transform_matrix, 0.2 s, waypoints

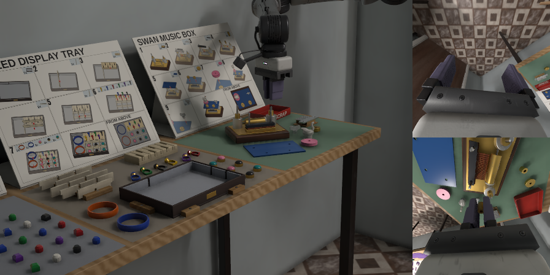R 411 -594 115, 0 0 -100, -75 -66 0, 12. L 497 -47 232, 0 0 -100, 0 -100 0, 94. Base. Camera 1999 -544 479, -95 -14 -29, -14 99 -3
right matrix: 0.662 -0.750 0.002 0.411 -0.750 -0.662 -0.002 -0.594 0.003 -0.001 -1.000 0.115; gripper: 0.012
left matrix: 1.000 0.000 0.000 0.497 0.000 -1.000 0.000 -0.047 0.000 0.000 -1.000 0.232; gripper: 0.094
base: 0.000 0.000 0.000

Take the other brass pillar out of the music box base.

right matrix: 0.659 -0.752 0.000 0.364 -0.752 -0.659 0.000 -0.585 0.000 0.000 -1.000 0.099; gripper: 0.000
left matrix: 1.000 0.000 0.000 0.497 0.000 -1.000 0.000 -0.048 0.000 0.000 -1.000 0.232
